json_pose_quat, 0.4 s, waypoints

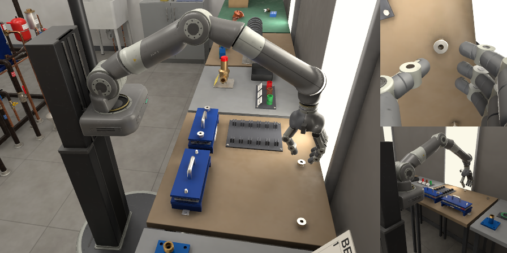R 776 -100 929, 7 -3 -100, 92 -39 8, 40, tips 0 -33 176, 30 30 178, 0 31 178, -30 30 178. Base. Camera 483 -961 1647, -11 81 -58, 99 9 -5
{"arm": {"position": [0.776, -0.100, 0.929], "rotation": [0.033, 0.832, 0.553, 0.023], "gripper": 0.040, "thumb": [0.000, -0.033, 0.176], "index": [0.030, 0.030, 0.178], "middle": [0.000, 0.031, 0.178], "ring": [-0.030, 0.030, 0.178]}, "base": [0.000, 0.000, 0.000]}

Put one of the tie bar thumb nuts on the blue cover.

{"arm": {"position": [0.780, -0.087, 0.874], "rotation": [0.038, 0.832, 0.553, 0.024], "index": [0.030, 0.031, 0.178], "ring": [-0.030, 0.031, 0.178]}}
